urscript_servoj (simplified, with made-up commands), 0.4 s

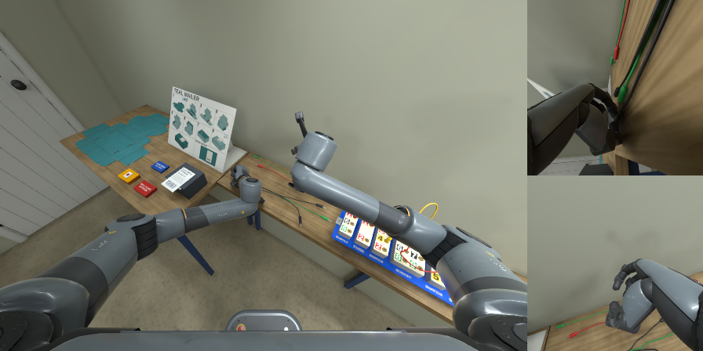R joints 35 44 -45 123 9 -96 142, 603 -131 230, 60 40 -70, 42 -89 -15, 10, tips 17 28 107, 26 65 109, 6 44 75, -13 40 66. L joints 45 26 -76 72 -13 -76 58, 663 138 7, 29 67 -68, -96 21 -19, 0, tips 17 -36 107, 25 -57 109, 6 -44 67, -13 -40 60. Torso joints 719. Base. Head 0 48. Camera 129 -1 622, 67 0 -74, 0 -100 0
right: servoj([0.6057, 0.7712, -0.7862, 2.1463, 0.1563, -1.6693, 2.4762])
right: rq_move(228)
right: set_thumb([0.017, 0.028, 0.107])
right: set_index([0.026, 0.065, 0.109])
right: set_middle([0.006, 0.044, 0.075])
right: set_ring([-0.013, 0.040, 0.066])
left: servoj([0.7826, 0.4576, -1.3213, 1.2566, -0.2251, -1.3240, 1.0173])
left: rq_move(255)
left: set_thumb([0.017, -0.036, 0.107])
left: set_index([0.025, -0.057, 0.109])
left: set_middle([0.006, -0.044, 0.067])
left: set_ring([-0.013, -0.040, 0.060])
set_torso([0.719])
set_base([0.000, 0.000, 0.0000])
set_head([-0.0015, 0.8361])

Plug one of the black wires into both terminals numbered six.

right: servoj([0.6567, 0.7876, -0.8454, 2.1519, 0.2231, -1.7543, 2.3904])
right: rq_move(212)
right: set_thumb([0.017, 0.024, 0.107])
right: set_index([0.027, 0.069, 0.109])
right: set_ring([-0.013, 0.041, 0.066])
left: servoj([0.7452, 0.5036, -1.2027, 1.3900, -0.1945, -1.3817, 1.0997])
left: set_thumb([0.020, -0.053, 0.098])
left: set_index([0.024, -0.039, 0.097])
left: set_middle([0.006, -0.044, 0.063])
left: set_ring([-0.013, -0.042, 0.056])
set_base([0.000, 0.000, -0.0003])
